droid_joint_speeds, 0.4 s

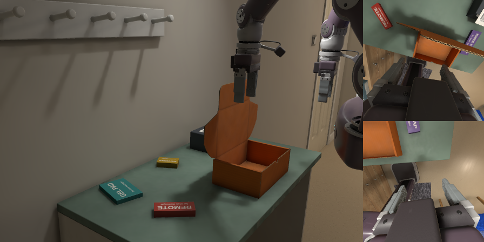R joints 44 -4 22 134 0 28 -44, 227 -347 261, 0 0 -100, 0 -100 0, 94. L joints -34 29 3 97 0 50 34, 412 -47 292, 0 0 -100, 0 -100 0, 94. Torso joints 787. Base. Camera 95 897 487, 47 -84 -27, -87 -50 2

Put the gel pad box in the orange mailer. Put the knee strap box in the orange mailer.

[0.01, -0.02, 0.00, 0.02, 0.00, 0.00, -0.02, 0.00, 0.00, -0.02, 0.00, 0.03, 0.00, -0.01, 0.01, 0.00, 0.000, 0.078, -0.018, -0.275]
